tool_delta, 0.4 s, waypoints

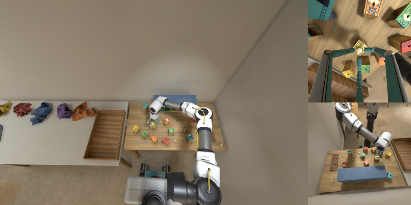R -14 1097 480, -7 100 -1, 9 -1 -100, 35, tips 0 -24 200, 21 12 200, -21 12 200. Base. Camera 2040, 0 84 54, 100 0 0

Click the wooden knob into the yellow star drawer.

R500501504501509483501t500499500i500500500m500500500 B500500500
